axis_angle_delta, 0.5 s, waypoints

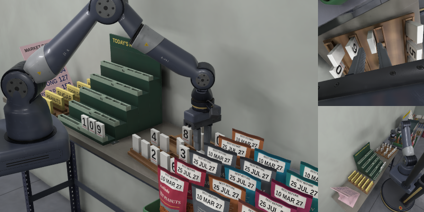R 526 -288 98, 1 0 -100, -99 -17 -1, 27. Base. Camera -165 -1448 762, 40 84 -37, 90 -43 -2

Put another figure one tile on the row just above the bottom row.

position: -0.2 0.0 -3.0; rotation: 0.02 0.09 1.00 0.5
base: 0.0 0.0 0.0
